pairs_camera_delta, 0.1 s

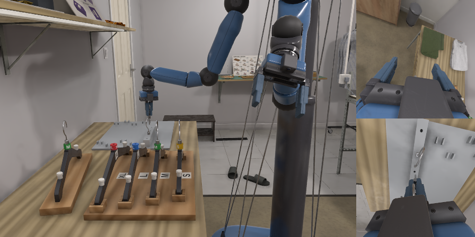R -158 -28 1606, 0 97 26, -95 8 -30, 8. L 231 -29 683, -23 90 -38, -97 -25 0, 94. Base. Camera 528, -2 -97 -25

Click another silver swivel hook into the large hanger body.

R: position x=-2 y=-38 z=-27 rotation rx=+0.4 ry=+0.3 rz=+2.8 grip=-8 | L: position x=+0 y=+0 z=+0 | base forward=+0 left=+0 turn_left=+0.0
